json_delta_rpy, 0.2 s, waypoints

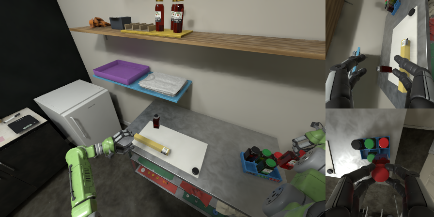R 410 -699 281, 2 8 -100, -37 -92 -8, 20, tips 19 -16 146, 18 20 146, -18 20 145, -18 -17 146. L 534 169 242, 47 -86 -22, -33 6 -94, 64, tips 19 40 146, 18 -40 147, -18 -40 147, -18 40 147. Base. Camera 118 -6 829, 76 -2 -65, -3 -100 0

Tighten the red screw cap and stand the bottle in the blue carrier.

{"right": {"position": {"x": -2.2, "y": -10.4, "z": -48.2}, "rotation": {"roll": -1.7, "pitch": 0.3, "yaw": -0.3}, "grip": 0.04, "thumb": {"thumb_x": -1.1, "thumb_y": 20.6, "thumb_z": -9.8}, "index": {"index_x": 3.0, "index_y": -29.0, "index_z": -14.0}, "middle": {"middle_x": 3.0, "middle_y": -30.0, "middle_z": -15.0}, "ring": {"ring_x": 3.0, "ring_y": 28.1, "ring_z": -13.1}}, "left": {"position": {"x": 0.3, "y": 0.6, "z": 0.1}, "thumb": {"thumb_x": 0.0, "thumb_y": 0.1, "thumb_z": 0.0}, "index": {"index_x": 0.0, "index_y": -0.6, "index_z": -0.5}, "middle": {"middle_x": 0.0, "middle_y": -0.6, "middle_z": -0.5}, "ring": {"ring_x": 0.0, "ring_y": 0.7, "ring_z": 0.0}}, "base": {"forward": -0.1, "left": 0.0, "turn_left": 0.0}}
